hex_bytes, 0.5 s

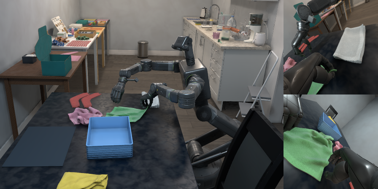R -151 813 1896, -16 97 -19, -24 -22 -94, 31, tips 15 24 124, 21 71 125, 4 70 125, -12 70 122, -28 72 109. L 67 830 1853, 8 99 15, 72 4 -69, 1, tips 15 -40 123, 20 -57 125, 4 -56 124, -12 -51 122, -28 -53 109. Base. Camera 1632, 1 37 93, 100 -2 0

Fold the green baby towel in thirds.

849716889914855540AEF7FF8168037FE7FC8017FA7F1800800800800800800800800800800800800800FFF800800800800800800800800800800800800800800800800800800
